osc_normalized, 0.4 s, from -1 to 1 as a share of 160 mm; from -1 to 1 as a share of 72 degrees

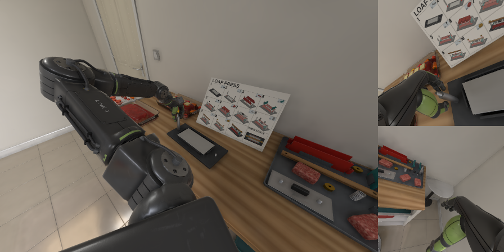R 279 -285 366, 0 0 -100, 100 0 0, 96, tips 15 -12 123, 21 106 124, 4 106 125, -13 107 122, -28 104 102. L 184 678 96, -2 1 -100, -78 -63 1, 25, tips 15 -27 124, 24 -66 125, 7 -67 126, -10 -41 65, -21 -39 59. Base. Head 71 37. Camera 47 83 500, 26 75 -61, 94 -33 0

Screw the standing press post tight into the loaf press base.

[0.000, -0.002, -0.001, 0.000, 0.000, 0.000, -1.00, 0.000, 0.000, 0.000, 0.000, 0.000, 0.000, 0.000, 0.000, 0.000, 0.000, 0.000, 0.000, 0.000, 0.000, 0.000, 0.000, -0.013, 0.006, 0.003, -0.007, 0.363, 0.48, 0.000, 0.000, 0.000, 0.000, 0.000, 0.000, 0.000, 0.000, 0.000, 0.000, 0.003, 0.006, 0.000, 0.000, 0.000, 0.000, 0.000, 0.000, 0.000, 0.000]
